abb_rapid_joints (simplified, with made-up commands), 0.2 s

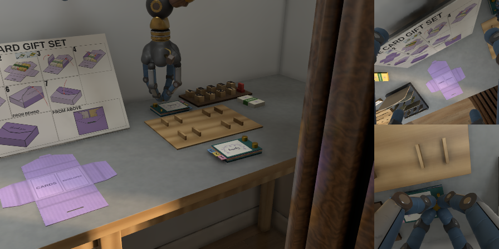R joints 19 93 -118 73 -78 64 -164, 794 -92 68, 0 0 -100, 83 56 0, 10, tips 0 -15 178, 15 0 179, 0 15 178, -15 0 179. L joints -41 102 82 84 -99 -98 64, 773 241 406, 4 -2 -100, 32 -95 3, 195, tips 0 110 179, 110 0 179, 0 -110 179, -110 0 179. Torso joints 364. Camera -255 396 470, 80 -44 -40, -48 -87 0
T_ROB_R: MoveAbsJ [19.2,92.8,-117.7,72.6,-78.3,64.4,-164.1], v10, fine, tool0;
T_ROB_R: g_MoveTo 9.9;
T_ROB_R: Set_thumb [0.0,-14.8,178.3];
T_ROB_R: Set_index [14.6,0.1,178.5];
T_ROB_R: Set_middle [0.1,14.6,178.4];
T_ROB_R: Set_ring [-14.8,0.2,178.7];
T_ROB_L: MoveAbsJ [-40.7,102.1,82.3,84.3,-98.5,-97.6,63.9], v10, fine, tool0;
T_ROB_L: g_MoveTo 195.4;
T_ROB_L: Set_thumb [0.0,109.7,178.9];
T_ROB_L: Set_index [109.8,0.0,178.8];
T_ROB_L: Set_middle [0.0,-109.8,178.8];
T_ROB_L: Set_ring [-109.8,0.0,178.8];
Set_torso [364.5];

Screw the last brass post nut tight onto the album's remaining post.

T_ROB_R: MoveAbsJ [18.4,91.1,-118.2,70.6,-79.0,63.7,-164.6], v150, fine, tool0;
T_ROB_R: g_MoveTo 0.0;
T_ROB_R: Set_thumb [0.0,-3.1,171.4];
T_ROB_R: Set_index [-2.7,-0.5,168.1];
T_ROB_R: Set_middle [0.8,-2.4,168.4];
T_ROB_R: Set_ring [3.1,1.6,168.5];
